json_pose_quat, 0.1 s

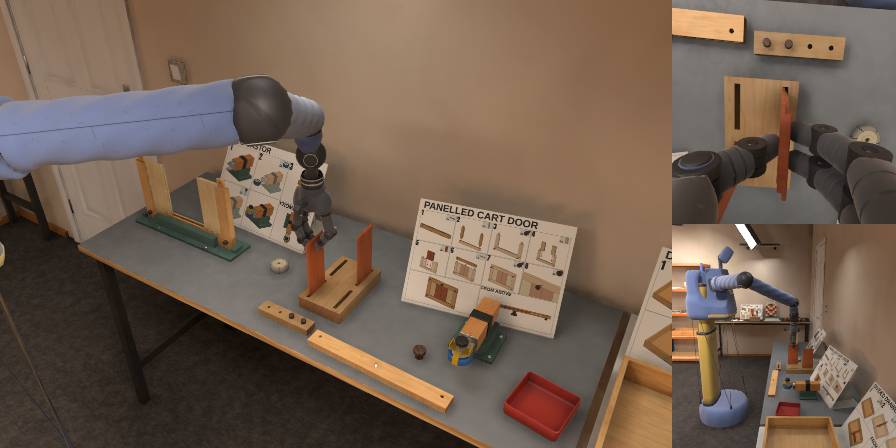R 774 -526 201, -1 -1 -100, -2 100 -1, 3, tips 0 -13 176, 15 12 178, -15 12 177. Base. Camera -259 -1312 1101, 69 48 -54, 56 -83 -2
{"arm": {"position": [0.774, -0.526, 0.201], "rotation": [0.005, 0.011, -1.000, 0.003], "gripper": 0.003, "thumb": [0.000, -0.013, 0.176], "index": [0.015, 0.012, 0.178], "middle": [-0.015, 0.012, 0.177]}, "base": [0.000, 0.000, 0.000]}

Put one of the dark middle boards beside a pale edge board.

{"arm": {"position": [0.770, -0.518, 0.236], "rotation": [0.005, 0.025, -1.000, 0.003], "gripper": 0.000, "thumb": [0.000, 0.008, 0.165], "index": [0.015, -0.007, 0.170], "middle": [-0.015, -0.004, 0.170]}}
